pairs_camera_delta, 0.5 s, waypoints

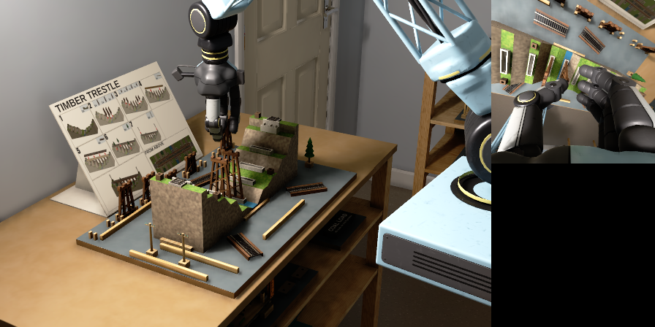R -62 -85 1675, 3 85 52, 19 -52 83, 17, tips 0 -21 176, 30 19 178, 0 19 178, -30 19 178. Base. Camera 834, -1 -91 -42

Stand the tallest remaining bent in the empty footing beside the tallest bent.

position x=+3 y=-44 z=+138 rotation rx=-1.1 ry=-31.1 rz=-14.1 grip=+1 thumb thumb_x=+0 thumb_y=+0 thumb_z=+0 index index_x=+0 index_y=+0 index_z=+0 middle middle_x=+0 middle_y=+0 middle_z=+0 ring ring_x=+0 ring_y=+0 ring_z=+0 | base forward=+0 left=+0 turn_left=+0.0
